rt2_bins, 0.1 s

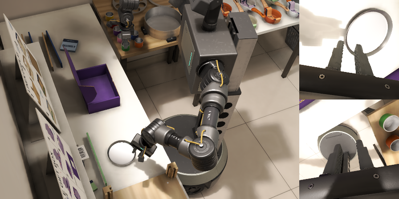R 409 -225 186, -1 -1 -100, -1 -100 1, 28. L 414 390 76, 25 -18 -95, 78 -55 31, 22. Base. Camera 580 1294 1675, -13 -60 -79, -99 14 6

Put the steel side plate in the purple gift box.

0 128 128 128 128 128 128 190 128 128 127 127 128 129 204 128 128 128
